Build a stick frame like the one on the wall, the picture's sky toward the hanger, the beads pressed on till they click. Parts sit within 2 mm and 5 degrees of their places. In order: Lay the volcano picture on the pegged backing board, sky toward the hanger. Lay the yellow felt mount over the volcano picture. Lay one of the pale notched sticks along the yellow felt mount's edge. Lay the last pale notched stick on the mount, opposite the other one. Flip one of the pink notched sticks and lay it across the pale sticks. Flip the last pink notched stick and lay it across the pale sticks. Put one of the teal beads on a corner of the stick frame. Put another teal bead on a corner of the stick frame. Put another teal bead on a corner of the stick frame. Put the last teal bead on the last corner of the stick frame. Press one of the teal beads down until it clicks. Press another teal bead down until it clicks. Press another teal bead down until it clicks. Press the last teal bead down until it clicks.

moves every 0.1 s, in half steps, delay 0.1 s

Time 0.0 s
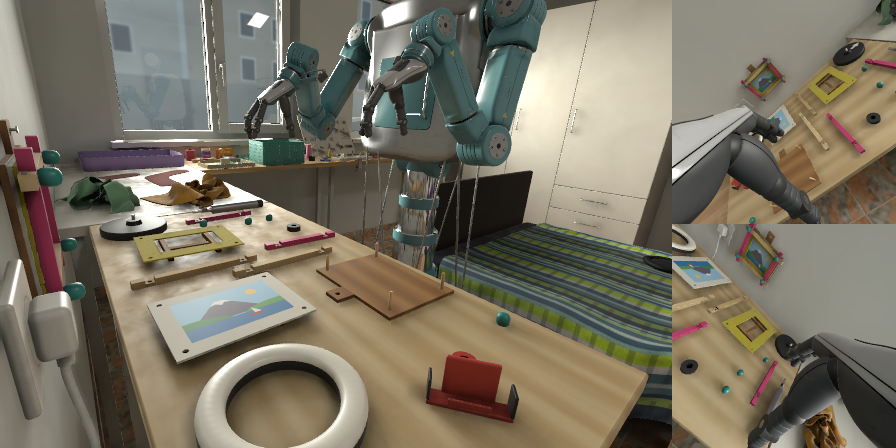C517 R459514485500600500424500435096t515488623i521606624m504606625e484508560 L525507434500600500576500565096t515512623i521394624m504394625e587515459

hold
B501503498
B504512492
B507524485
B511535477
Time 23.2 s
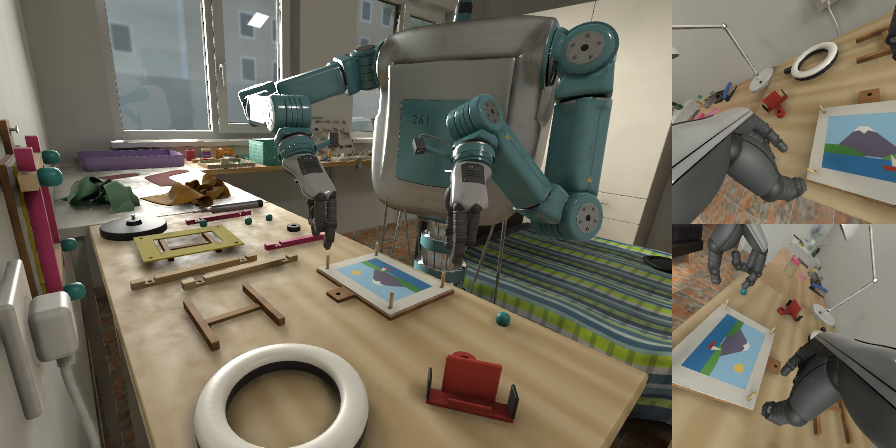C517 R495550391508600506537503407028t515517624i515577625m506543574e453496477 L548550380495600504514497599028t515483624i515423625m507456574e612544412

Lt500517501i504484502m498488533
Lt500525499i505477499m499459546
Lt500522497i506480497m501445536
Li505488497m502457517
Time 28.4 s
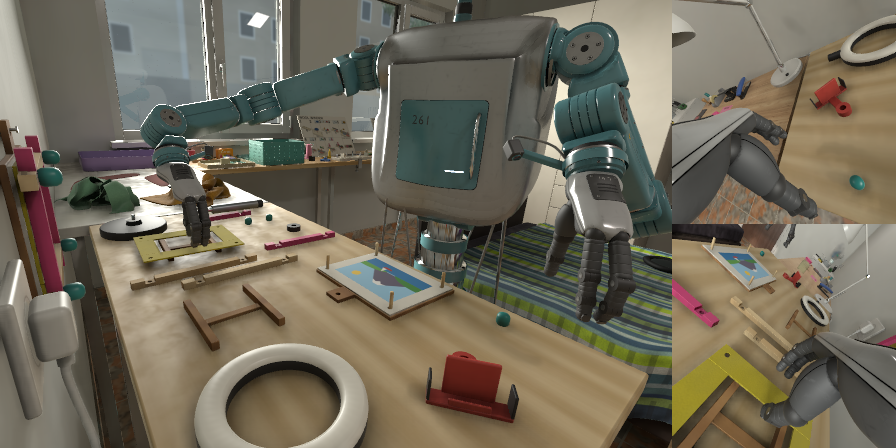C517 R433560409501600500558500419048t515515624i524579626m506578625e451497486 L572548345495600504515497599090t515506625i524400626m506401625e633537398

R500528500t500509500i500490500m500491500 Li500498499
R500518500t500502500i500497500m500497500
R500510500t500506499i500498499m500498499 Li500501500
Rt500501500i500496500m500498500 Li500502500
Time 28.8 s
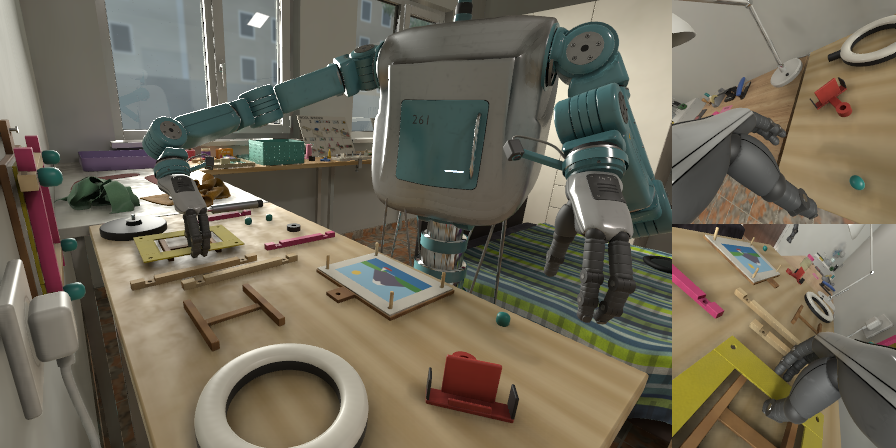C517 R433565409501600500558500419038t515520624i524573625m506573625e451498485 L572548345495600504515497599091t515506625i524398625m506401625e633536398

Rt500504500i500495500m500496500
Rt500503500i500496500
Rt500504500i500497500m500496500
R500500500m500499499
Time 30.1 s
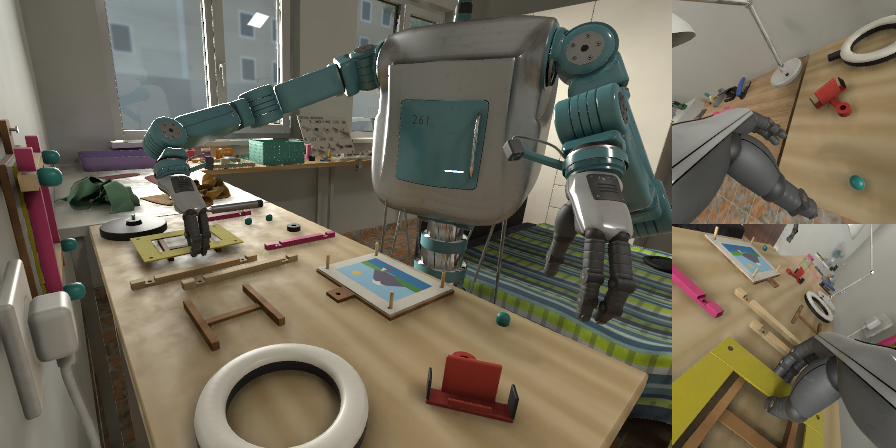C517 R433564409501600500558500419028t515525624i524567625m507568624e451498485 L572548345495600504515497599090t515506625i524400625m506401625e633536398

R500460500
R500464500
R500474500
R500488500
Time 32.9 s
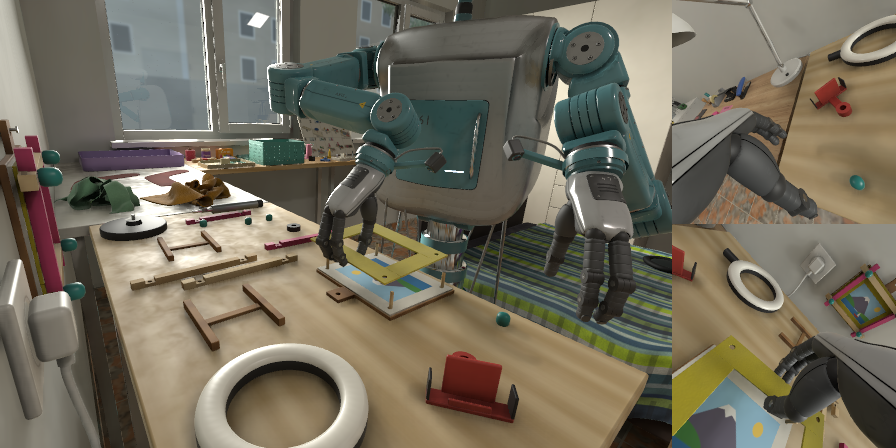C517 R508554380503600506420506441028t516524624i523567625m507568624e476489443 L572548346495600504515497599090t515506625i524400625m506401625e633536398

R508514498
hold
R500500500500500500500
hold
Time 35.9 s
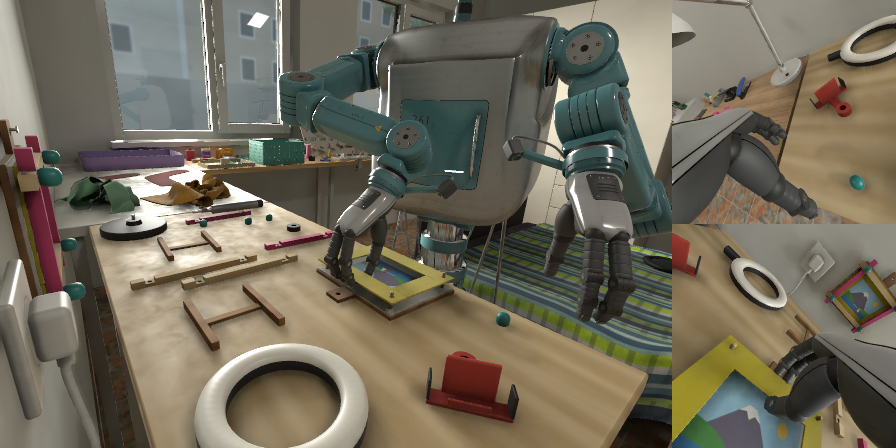C517 R511562379499600503418501443028t515525624i525567625m506568625e481494442 L572548345495600504515497599090t515506625i524400625m506401625e633537398

R500508500
R500504500
hold
hold
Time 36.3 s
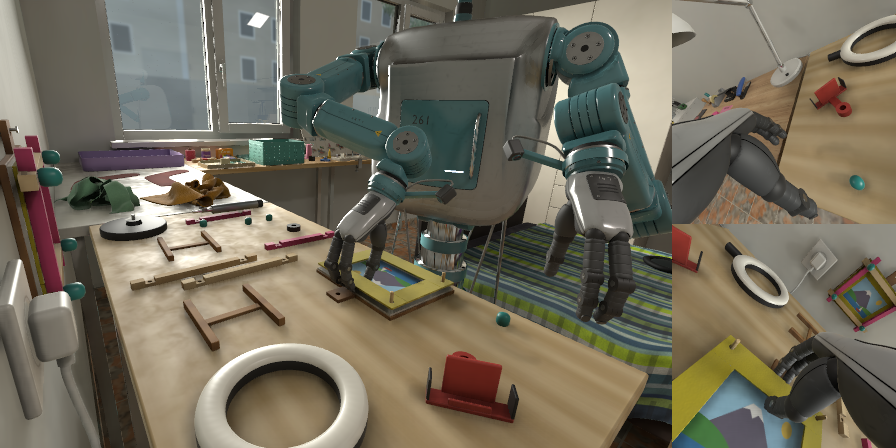C517 R511564379499600502418501443028t515525624i525567625m506568625e481495442 L572548346495600504515497599090t515506625i524400625m506401625e633536398

R500502500t501512497i499494499m500495499
Rt500504499i500498499m500498499
Rt500499500i500501500m500501500
Rt500499500i500501500m500501500
R500498500t500498500i500502500m500502500
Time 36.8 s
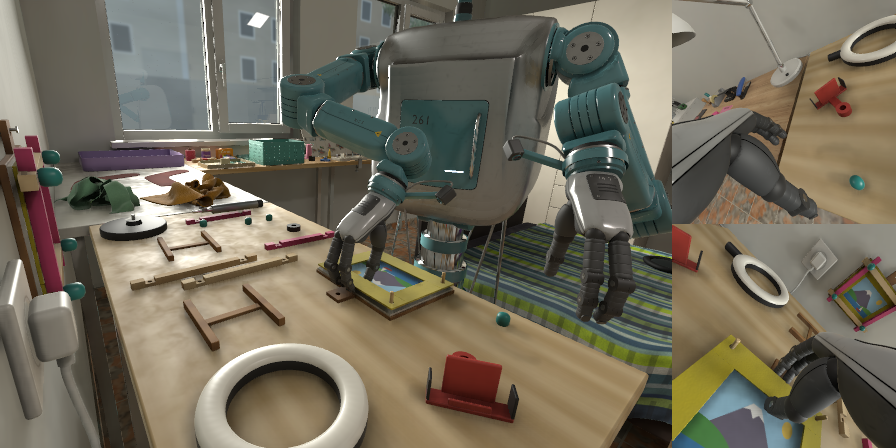C517 R511564379499600502418501443031t515523624i525569625m506569625e481495442 L572548346495600504515497599090t515506625i524400625m506401625e633536398

R500494500t500498500i500502500m500503500
R498476499t500495500i500506500m500505500
R492458502500494500500t500503500i499497500m500497500e481470501
R470452509500474500500i499497500m500498500e448456520
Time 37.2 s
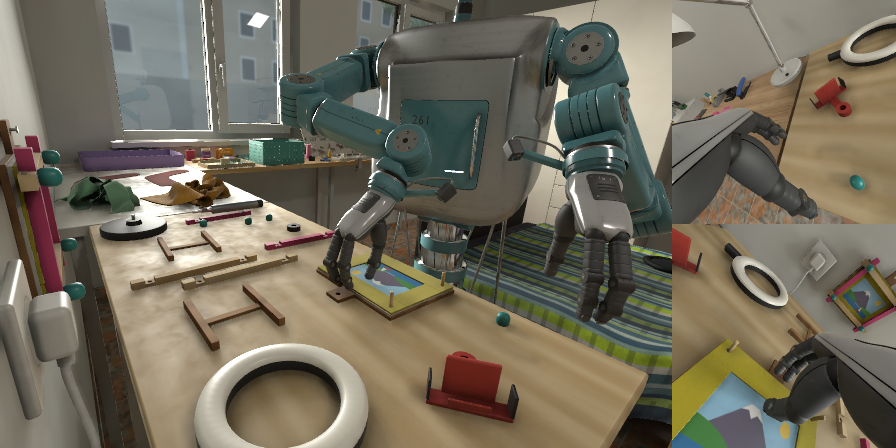C517 R510561379499600502418501442038t515520624i525573626m506573625e479492442 L572548345495600504515497599090t515506625i524400625m506401625e633536398

R449456516500452500500t501510499i499494499m500495499e421452546
R433474519501440498500t500503500i500498500m500497500e409458569
R431490520499434497500t500503500i500497500m500498500e414466581
R432500521499432497500t500499500i500500501e426472583
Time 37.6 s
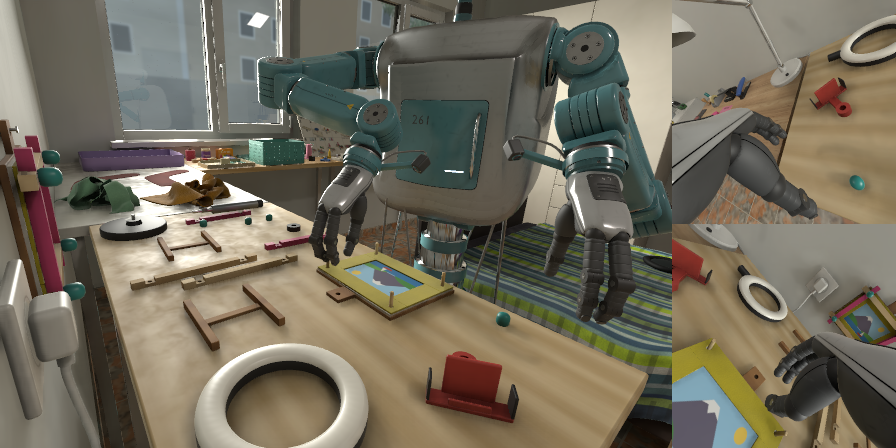C517 R499553382499600502443501418026t515527624i524567625m506568625e462483455 L572548346495600504515497599090t515506625i524400625m506401625e633537398

R433500519499432497500t500499500i500501500e440472579
R433500519501432498500i500501500e452466569
R436500518501434498500
R444500516499442497500
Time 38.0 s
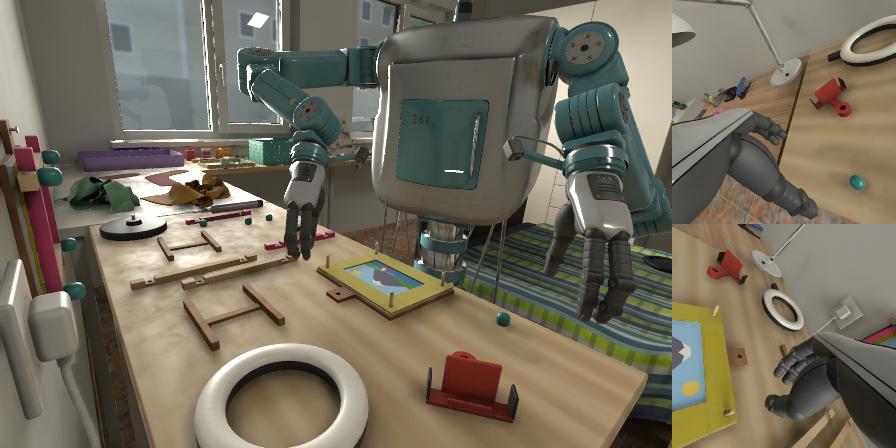C517 R485554386499600502489501401026t515526624i524567626m506568625e452477469 L572548346495600504515497599090t515506625i524400625m506401625e633537398

R452500513498450499500
R456500510498454499500
R457500509500458500500
R460500508500460500500
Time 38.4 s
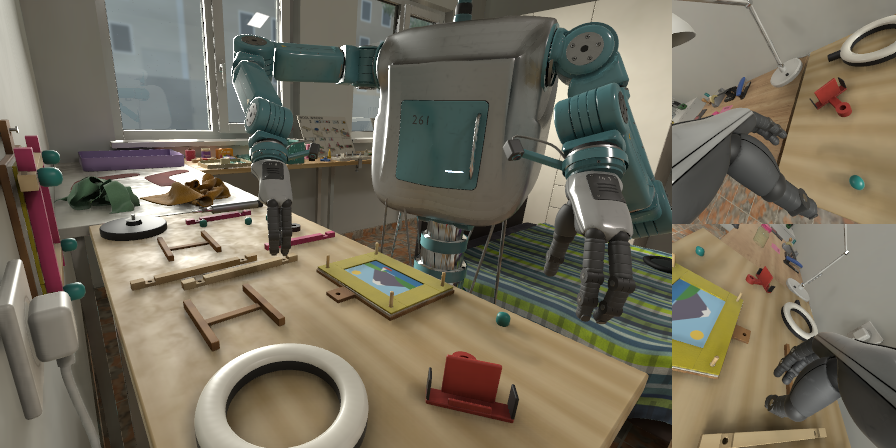C517 R475554389500600500525501403026t515526624i524567626m506568625e450471473 L572548346495600504515497599090t515506625i524400625m506401625e633537398

R462502512500460500500e492554528
R459504512498458499500e498568526
R456508515501458498500e504558514
R465512511500464500500e508538498
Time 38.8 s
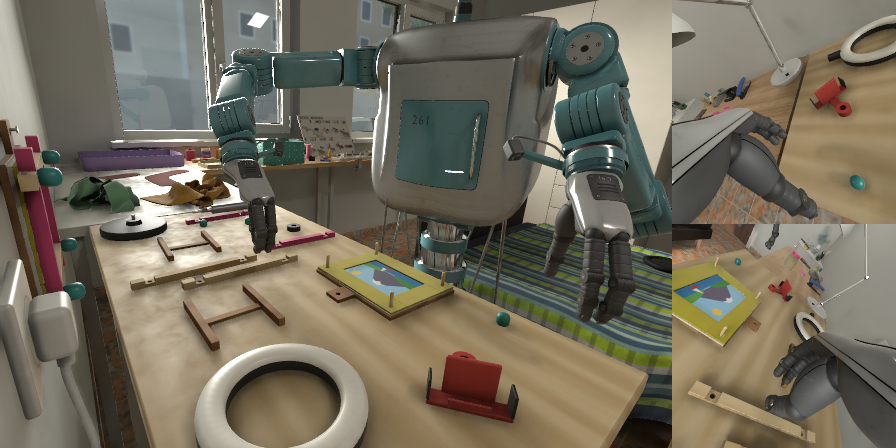C517 R466554391500600500551500414026t515526624i524567626m506568625e449483477 L572548345495600504515497599090t515506625i524400625m506401625e633536398

R478520507500476500500
R490518502
R496510500500496500500
hold
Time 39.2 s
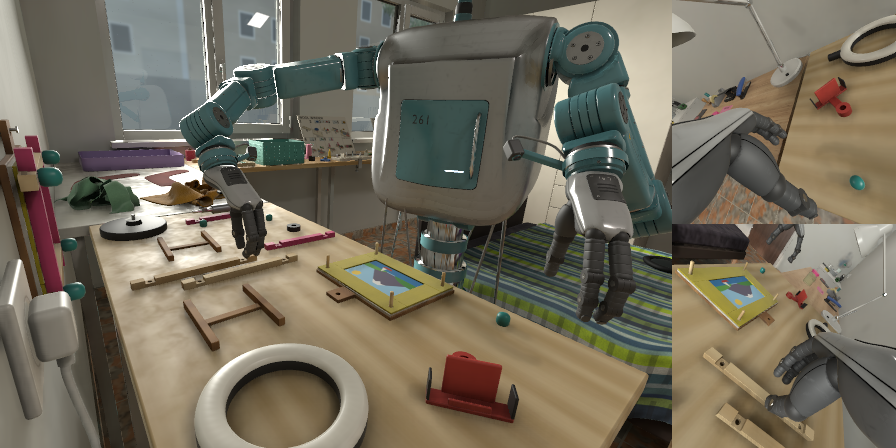C517 R462557392501600500563500422026t515526624i524567626m506568625e451487476 L572548346495600504515497599090t515506625i524400625m506401625e633536398

R500500500
hold
R499506502
R497516501499502502500
R498526499
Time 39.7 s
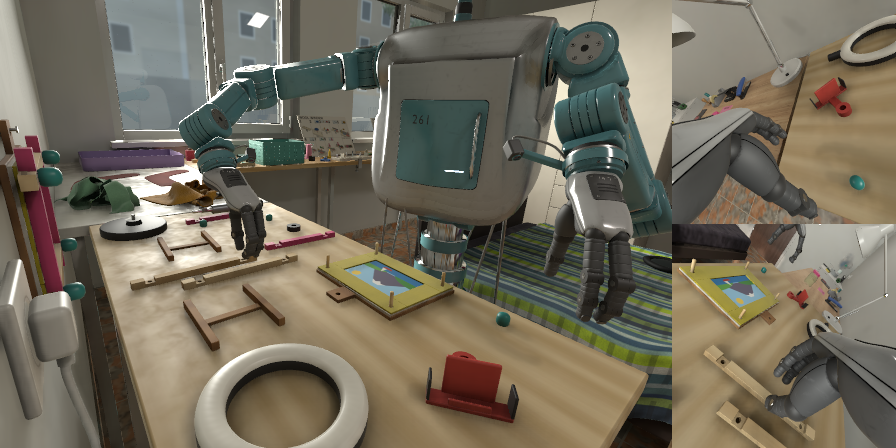C517 R462558392501600500563500423026t515526624i524567626m506568625e451488476 L572548346495600504515497599090t515506625i524400625m506401625e633536398

R498534499i500499500
R500532500t500505500i500493500m500494500
R500524500t500511500i500494500m500489500
R500514500i500494500m500493500
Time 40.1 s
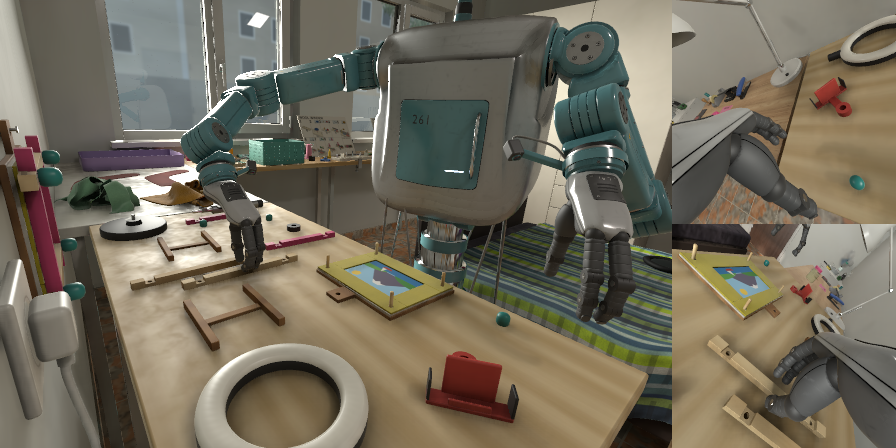C517 R461564392500600500563500422021t515529624i524564626m506565625e452491475 L572548346495600504515497599090t515506625i524400625m506401625e633536398

Rt500503500i500494500m500495500
Ri500498499m500499499
Rt500504498i499498498m500497498
Rt501508497
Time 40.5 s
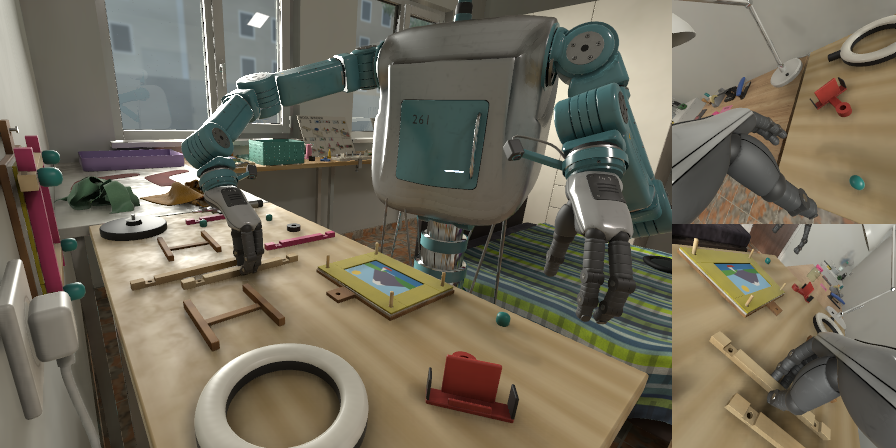C517 R462566392500600500563500422012t515532625i524559625m506559625e452492475 L572548346495600504515497599090t515506625i524400625m506401625e633536398

hold
Ri500497499m500497499
hold
R500494500t500505499
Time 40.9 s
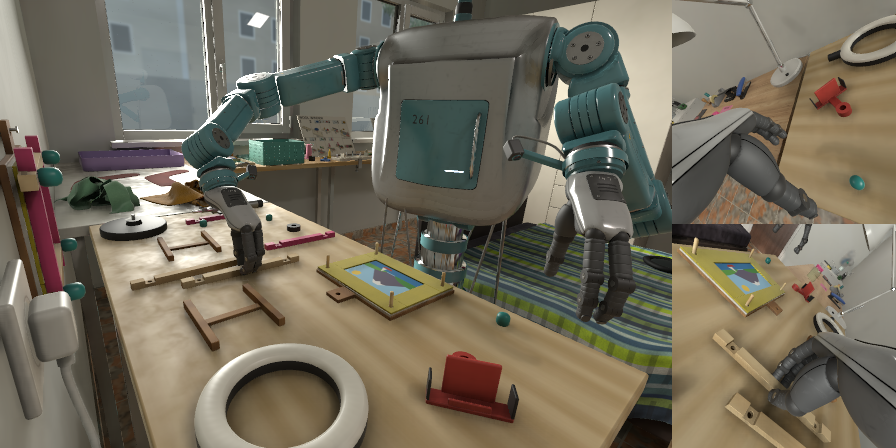C517 R461566392500600500563500422011t516535623i524560625m506559625e452492475 L572548346495600504515497599090t515506625i524400625m506401625e633536398

R500482500
R500470500
R500460500
R500462500e490472506
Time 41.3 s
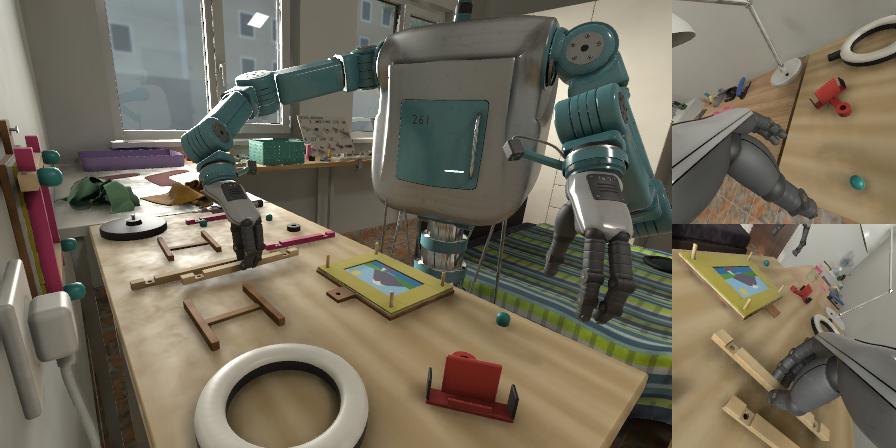C517 R461561392500600500563500422011t515534624i524560625m507559625e451489476 L572548346495600504515497599090t515506625i524400625m506401625e633536398

R500468500
R499482502
R499492502
hold
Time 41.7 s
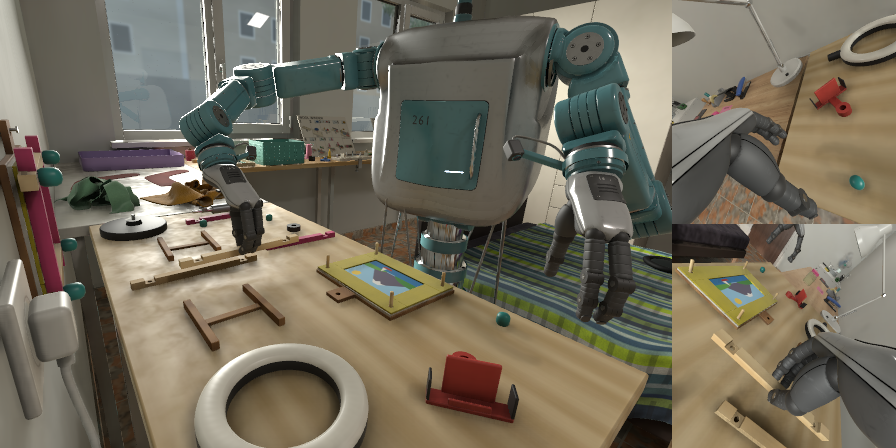C517 R461556392500600500563500422011t515534624i524560625m507559625e450485477 L572548346495600504515497599090t515506625i524400625m506401625e633537398

hold
R503498499500502500500
R512488499500506500500
R524480502500514500500
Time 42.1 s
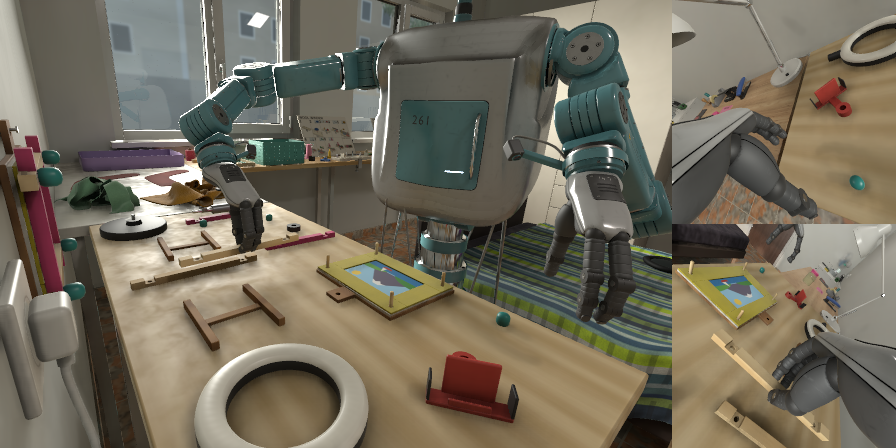C517 R462555392500600500562500421011t515534624i524560625m507559625e449485477 L572548345495600504515497599090t515506625i524400625m506401625e633537398

R543482500499526502500
R559488504499536502500e492446502
R568494504497538501500e497440494
R565496505498538499500e500462491
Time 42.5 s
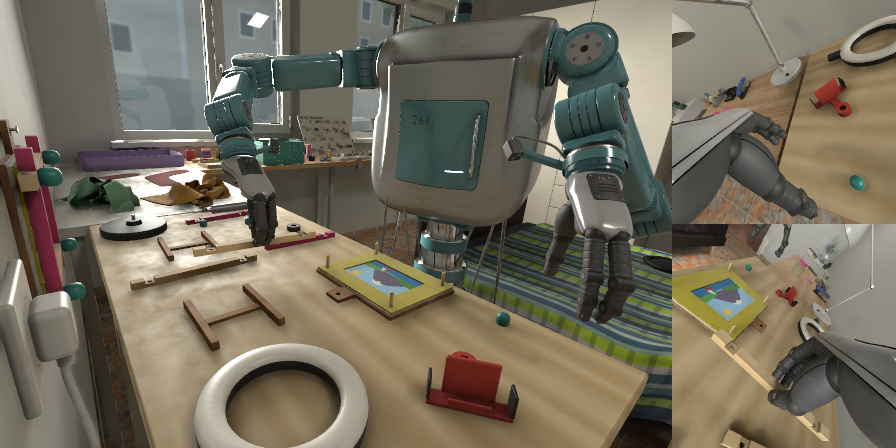C517 R471552393498600499545500411011t515534624i524560625m507559625e448475478 L572548345495600504515497599090t515506625i524400625m506401625e633536398

R562500506499536497500e502502496
R560500502498538499500e502534501
R571500504499546502500e508554493
R585500502497556501500e520562472
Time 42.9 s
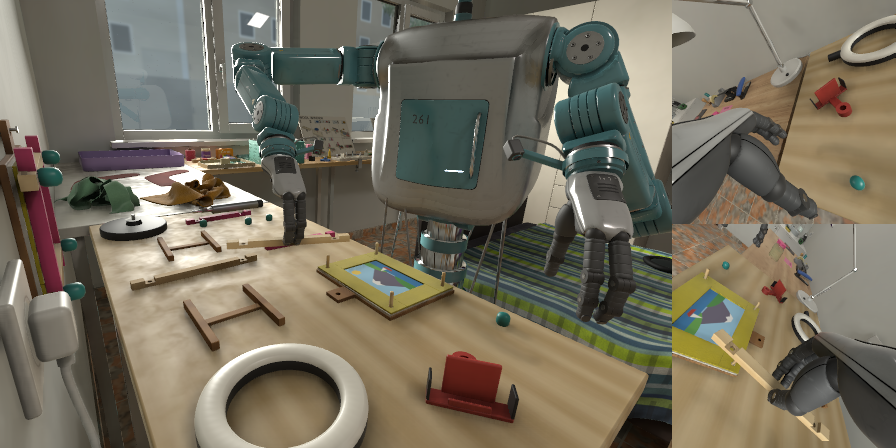C517 R485552394498600499520500402011t515534624i524560625m507559625e449480477 L572548346495600504515497599090t515506625i524400625m506401625e633536398

R592498502496564500500e534562448
R597500502496566500500e548558426
R598498503496566503500e566554410
R597498504496564503500e583554404
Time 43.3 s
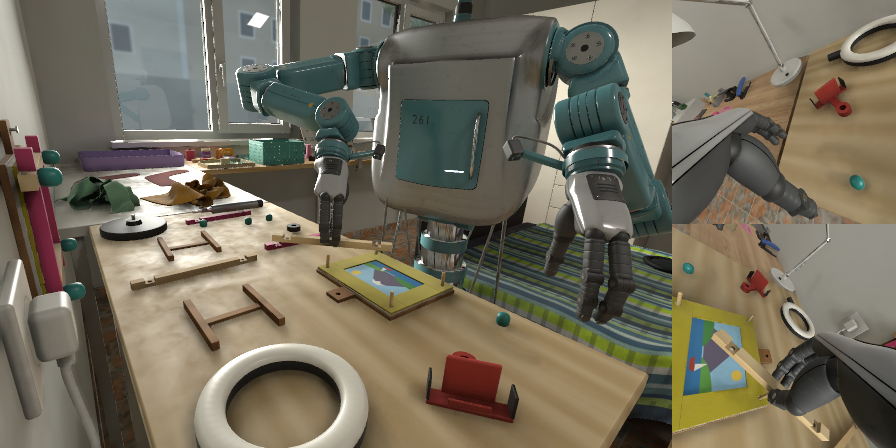C517 R505552395497600498475498403011t515534624i524560625m507559625e458492464 L572548346495600504515497599090t515506625i524400625m506401625e633536398

R596500506497562501500e599552408
R595502505499560502500
R586502505499554502500
R574506506499544502500
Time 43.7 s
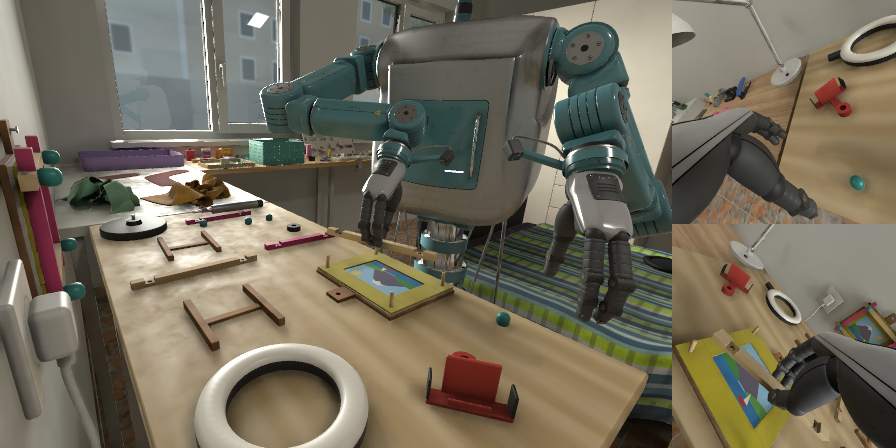C517 R525552396496600498436496423011t515534624i524560625m507559625e480502447 L572548345495600504515497599090t515506625i524400625m506401625e633536398

R552512505499530502500t500507498i499498500e574538476
R530516503499518502500
R513514500499510502500
hold
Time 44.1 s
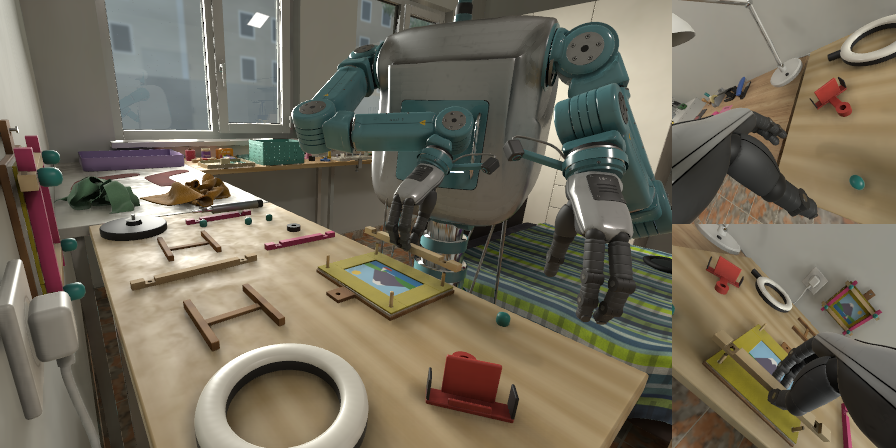C517 R534554397495600498423495437011t515534624i524560625m507559625e490508444 L572548346495600504515497599090t515506625i524400625m506401625e633537398

hold
hold
hold
R497502501499498497500
hold
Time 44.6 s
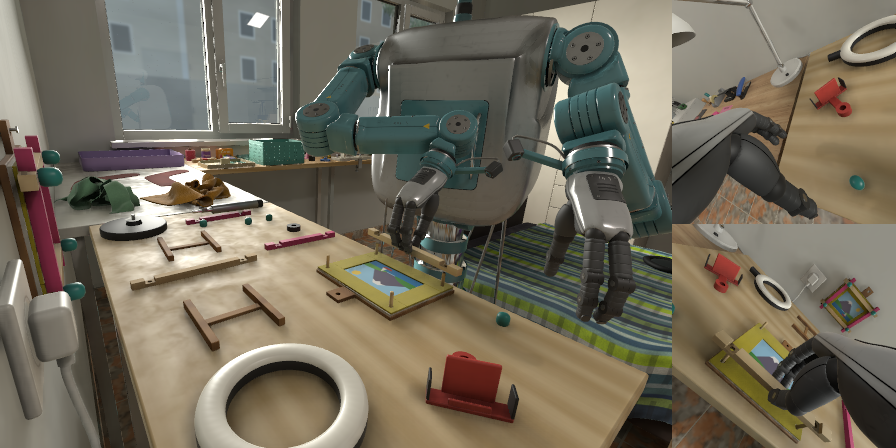C517 R535555396494600498422494438011t515534624i523560625m507559625e491508444 L572548345495600504515497599090t515506625i524400625m506401625e633537398

R497502501496498498500
R498502499496498498500
hold
hold
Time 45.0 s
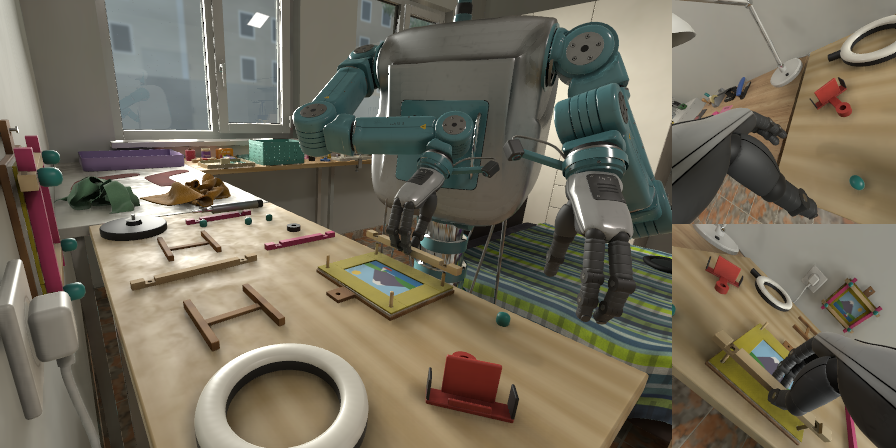C517 R534555396496600496423494437011t515534624i523560625m507559625e489509444 L572548346495600504515497599090t515506625i524400625m506401625e633537398

hold
R500502500
R500504500e502508505
R500508500e503516511
R500510500e503518511
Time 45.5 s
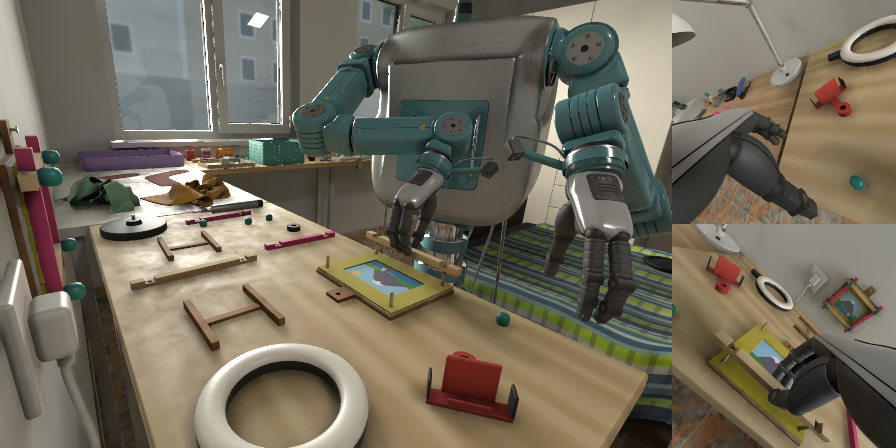C517 R534556396496600496423495437011t515534624i523560625m507559625e490510445 L572548345495600504515497599090t515506625i524400625m506401625e633536398

R500510500e502514508
R500512500
R500512500
R500512500e502512508
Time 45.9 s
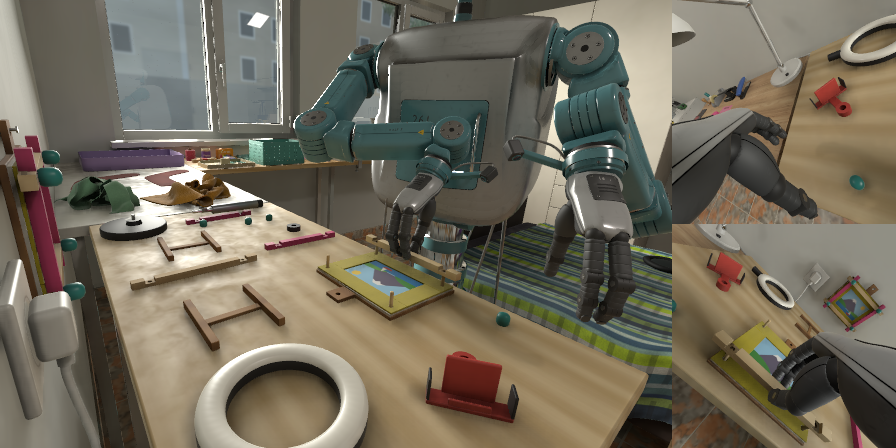C517 R534558396496600496423494437011t515534624i523560625m507559625e490512447 L572548346495600504515497599090t515506625i524400625m506401625e633537398

R500512500e503516511
R500512500e505518512
R500512500e503514511
R500512500
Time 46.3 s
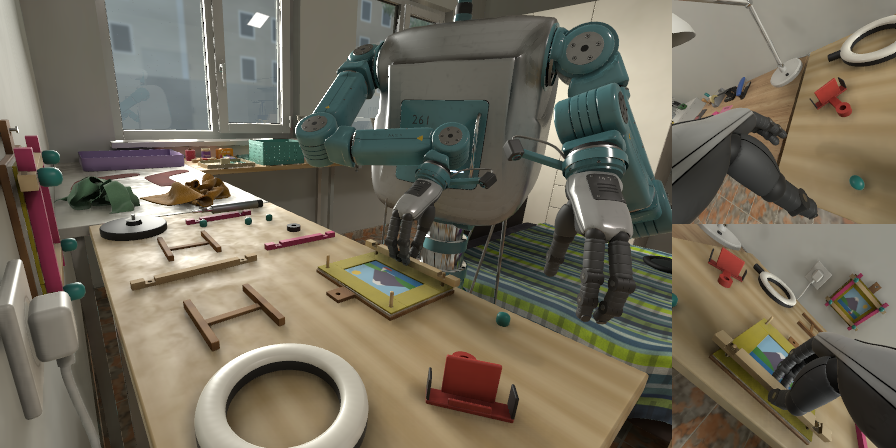C517 R534561396496600496423495437011t515534624i523560625m507559625e491516449 L572548346495600504515497599090t515506625i524400625m506401625e633536398

R502510501
hold
hold
R500500500
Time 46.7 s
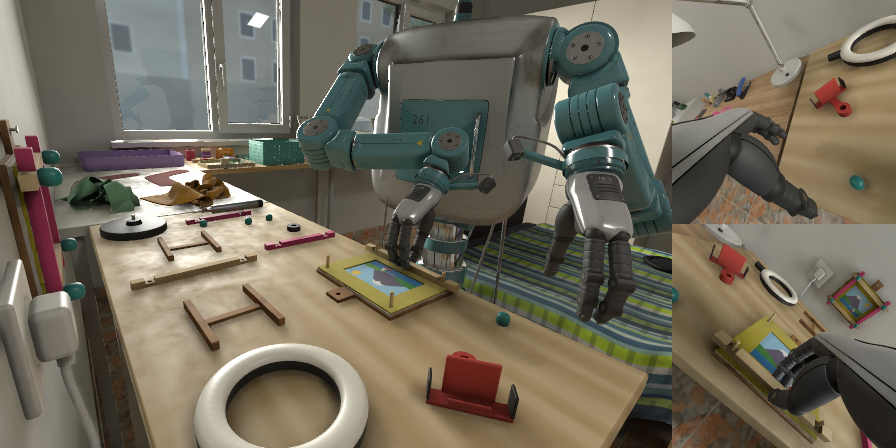C517 R534563396496600496423494437011t515534624i523560625m507559625e492516449 L572548346495600504515497599090t515506625i524400625m506401625e633536398

hold
Rt500504499i500498500m500498499
Rt500501500i500499500m500499500
R500502500t500499500i500501500m500501500
Rt500499500i500502500m500502500
R500500500t500498500i500503500m500502500
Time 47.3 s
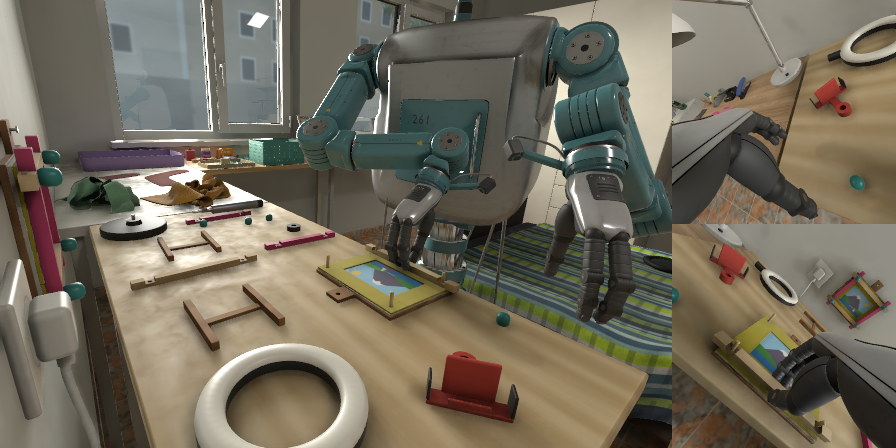C517 R534563396496600496423494437013t515533624i524561626m507560625e492516449 L572548346495600504515497599090t515506625i524400625m506401625e633536398

R500498500t500497500i500503500m500503500
R498490499500498500500t500496500i500504500m500504500
R496472500m500504500
R480458499500492500500t500497500m500503500
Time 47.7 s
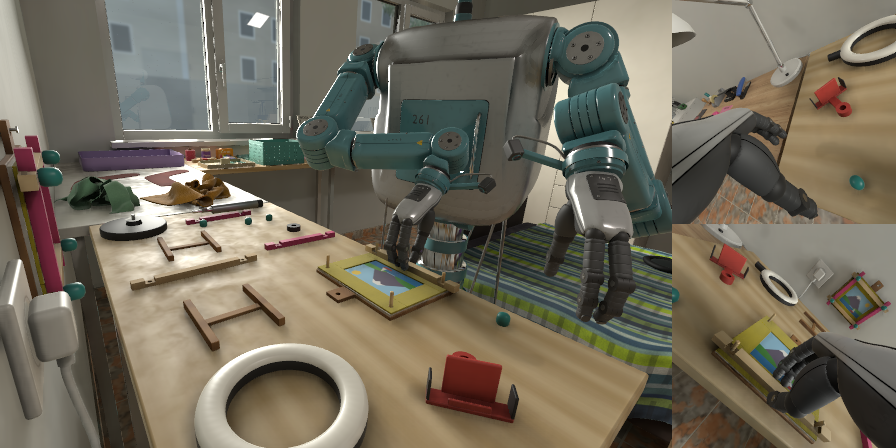C517 R534561396496600496423494436020t515530624i524565626m507564625e491516449 L572548346495600504515497599090t515506625i524400625m506401625e633536398

R441458496500474500500t500497500i500502500m500502500
R401468495503456499500
R377482493503442499500m500501500e362436576
R369494491503436499500
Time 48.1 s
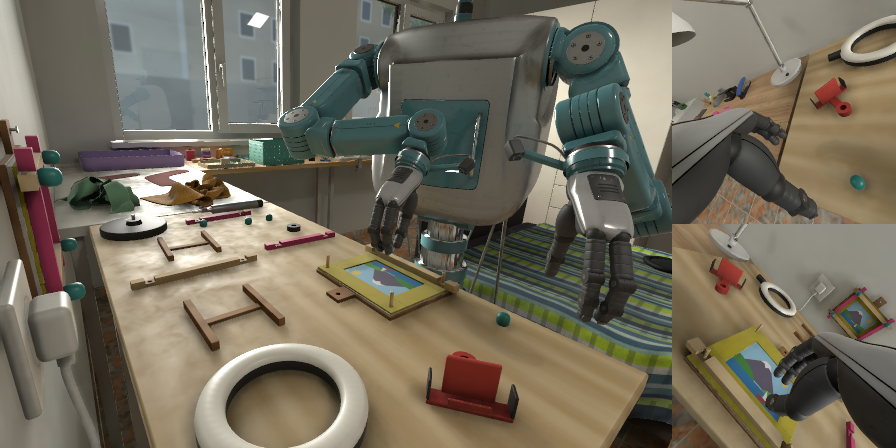C517 R523554396497600496435495424025t515527624i524567626m507567625e477510454 L572548345495600504515497599090t515506625i524400625m506401625e633536398

R366500492503434499500
R368500493503432499500
R368502493503432499500
R375502492503436499500e456424556
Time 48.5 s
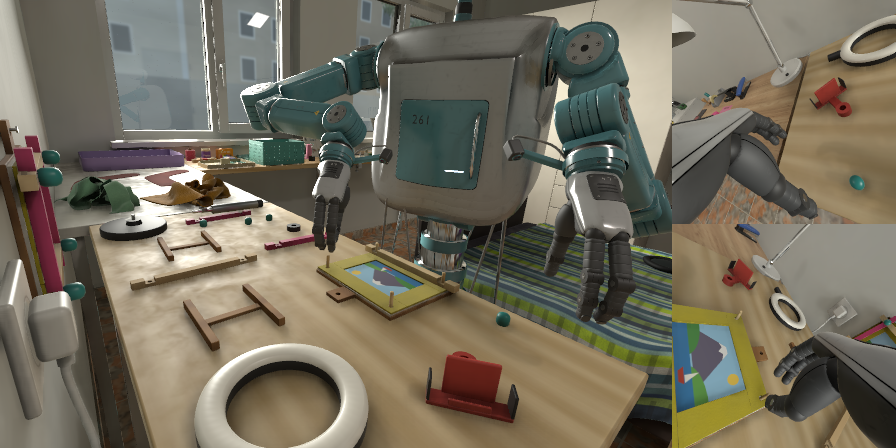C517 R492554394499600498484498401026t515527624i524568626m507567625e451493479 L572548346495600504515497599090t515506625i524400625m506401625e633536398

R393500493501446498500e473430529
R413498492500456500500e486448509
R423500495500462500500e496472500
R421500494500462500500e500496496
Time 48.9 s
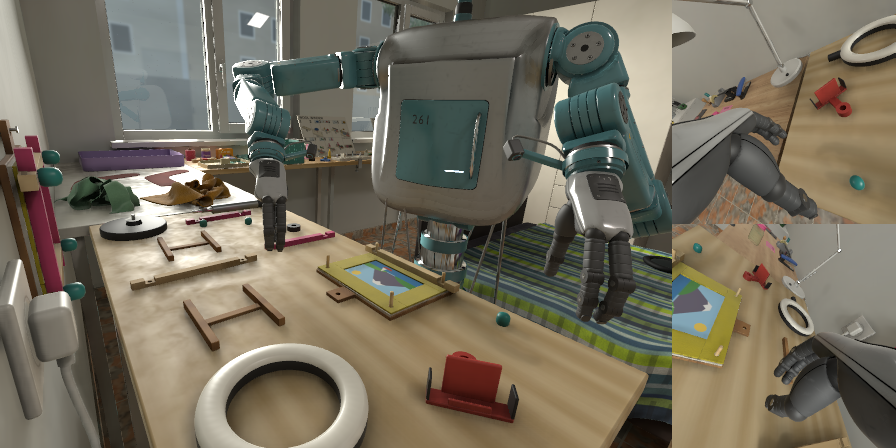C517 R471554393499600499520499402026t515527624i524568626m507567625e447481483 L572548346495600504515497599090t515506625i524400625m506401625e633536398

R420498493502460501500e507524490
R422500493503460499500e515546481
R421504494501460498500e522544464
R419510495500460500500e528532443 L500500500
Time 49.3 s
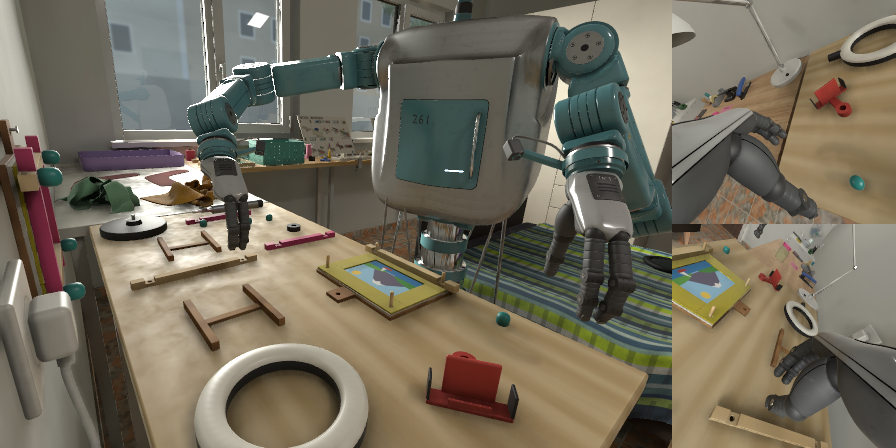C517 R456553391500600500543500410026t515527624i524568626m507567625e449486481 L572548346495600504515497599090t515506625i524400625m506401625e633536398

R437514496500468500500
R462522498502482501500
R482518500501492503500
hold
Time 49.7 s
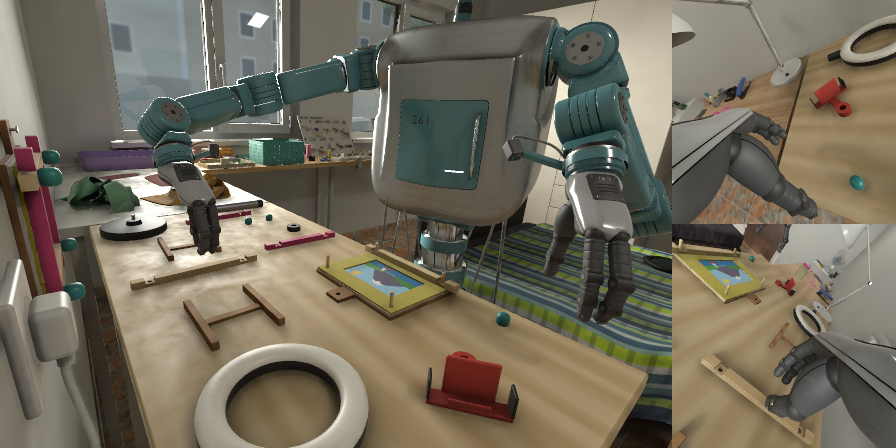C517 R443557391501600500562499422026t515526624i524568626m507567625e455492468 L572548345495600504515497599090t515506625i524400625m506401625e633536398

R497502501
hold
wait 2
R497510501
R496522500
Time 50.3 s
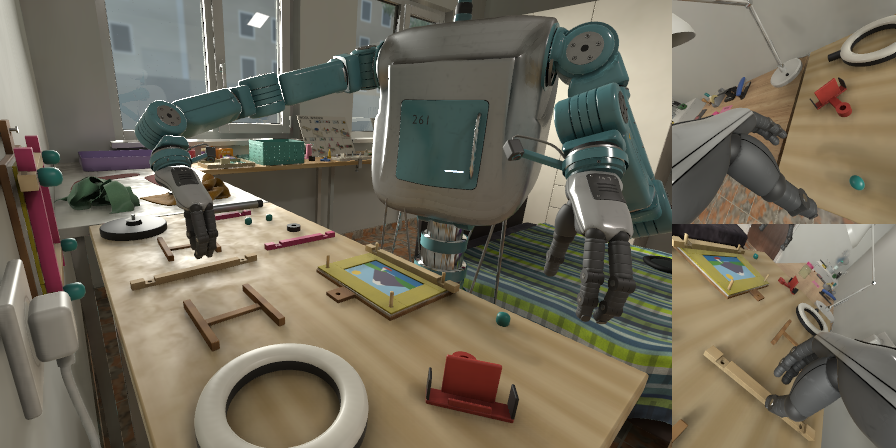C517 R442557391501600500563500422026t515526624i524568626m507567625e456492468 L572548346495600504515497599090t515506625i524400625m506401625e633536398

R496532498499500502500
R496534498t500502500i500497500m500498500
R498528499t500508500i500491500m500492500
R500520500t500502500i500499500m500499500
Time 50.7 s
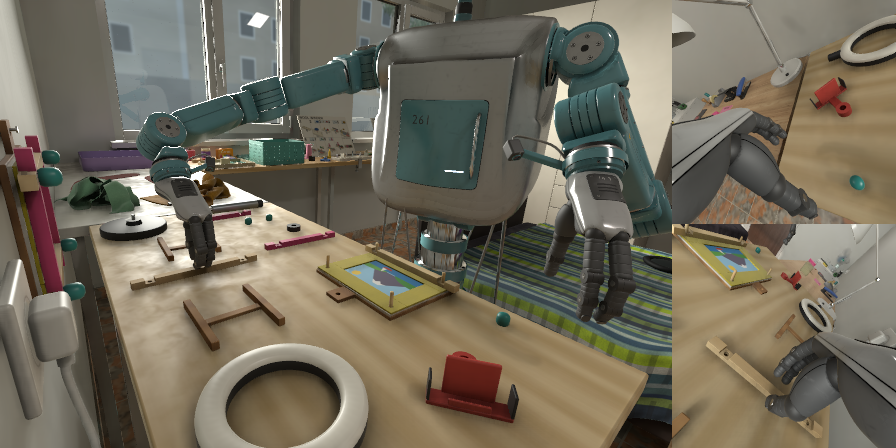C517 R441563391500600499563500422025t515527624i524567626m507567625e458495466 L572548345495600504515497599090t515506625i524400625m506401625e633536398

R500510500t500505499i500497499m500498499
Rt500502500i500495499m500496500
Ri500495500m500496500
Rt500502501i500496501m500496501
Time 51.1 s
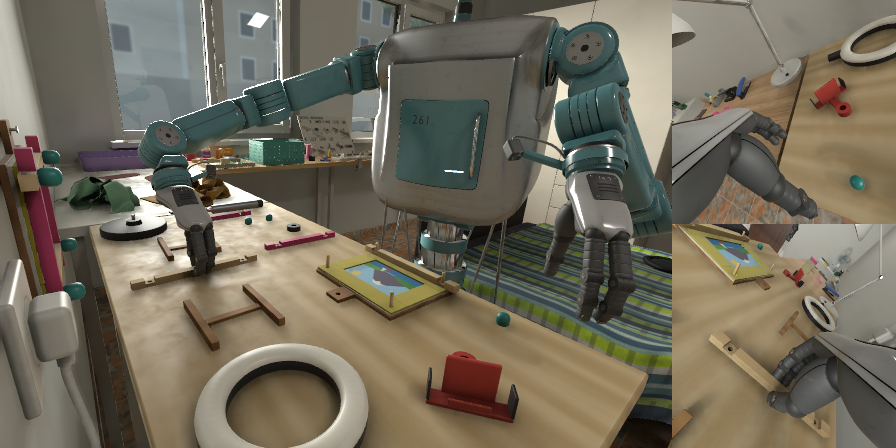C517 R442566391500600499563500422013t515532624i524560625m507561625e459496464 L572548346495600504515497599090t515506625i524400625m506401625e633536398

Rt500501500i500501500m499500500
Rt501505498i499499499m500499499
Rt501507497i499498498m500498498
R500498500
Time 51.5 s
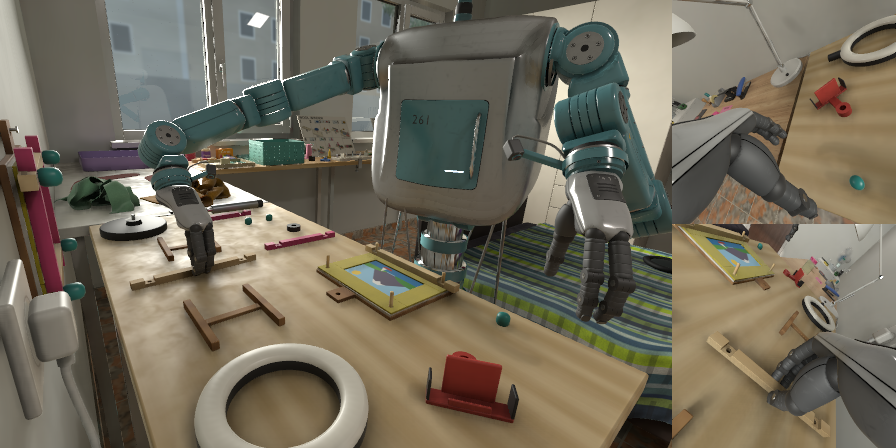C517 R442566391500600500563500422012t515533624i524560625m506560625e459496464 L572548346495600504515497599090t515506625i524400625m506401625e633536398

R500490500t500506499i500495499m500496499
R500478500
R500466500
R500458500i499497499
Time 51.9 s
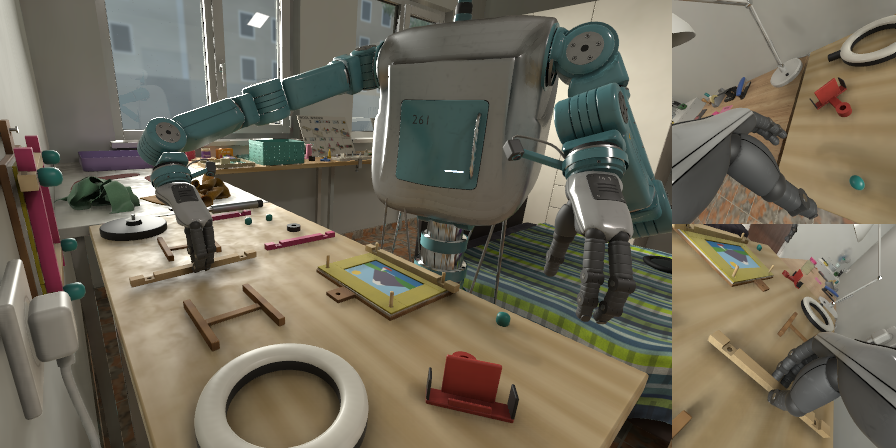C517 R442563390500600499563500422010t515533624i524558625m507559625e457494466 L572548345495600504515497599090t515506625i524400625m506401625e633536398

R500464500
R500474500
R500486500
hold
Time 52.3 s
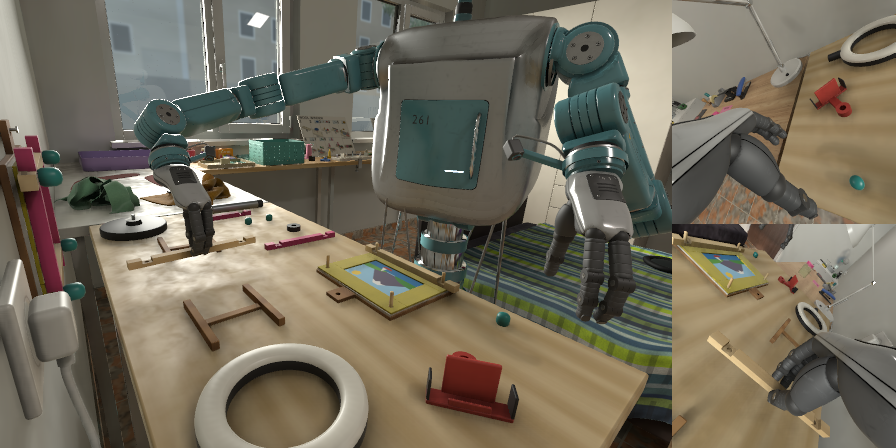C517 R442556391500600500563500422011t515533624i523559625m507559625e455492468 L572548346495600504515497599090t515506625i524400625m506401625e633536398

hold
hold
R503482499503502499500
R508464498506504501500
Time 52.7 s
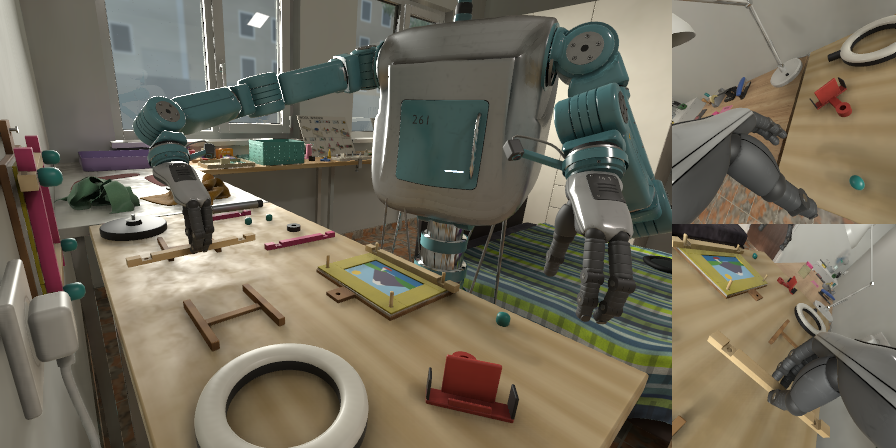C517 R442555391500600500562500422011t515533624i523559625m507559625e455491469 L572548346495600504515497599090t515506625i524400625m506401625e633536398

R530460491518516500500e489462499
R553472485531530501500
R569486480539540503500
R577496480540546506500
